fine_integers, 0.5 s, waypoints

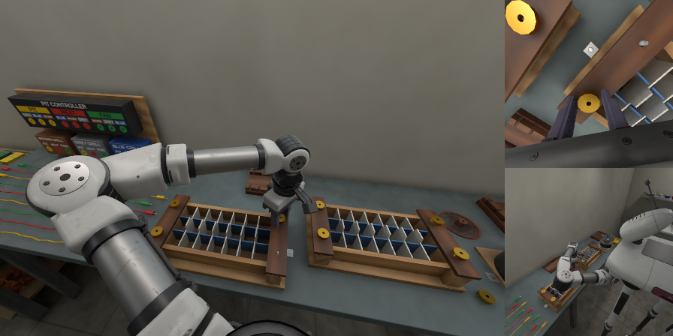R 601 1 954, 0 0 -100, -82 57 0, 37. Base. Camera 254 16 1410, 77 15 -63, 19 -98 0
60089,132,95441,-14597,27772,20,3699,0,0,0

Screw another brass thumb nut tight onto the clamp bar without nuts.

60124,121,95458,-20041,24142,66,3699,5,-20,0
